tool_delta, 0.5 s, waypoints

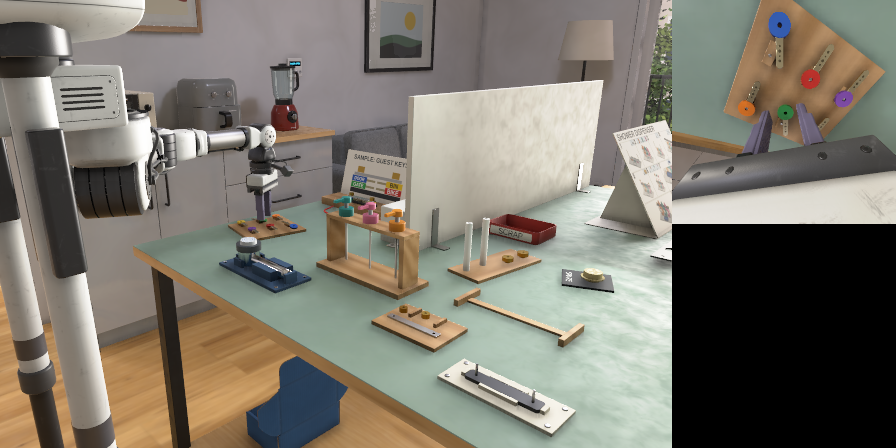R -210 429 1471, -1 100 -2, -27 -2 -96, 36. Base. Camera 1317, 0 30 95, 100 1 0

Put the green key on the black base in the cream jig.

R499500509500500500464 B500500500
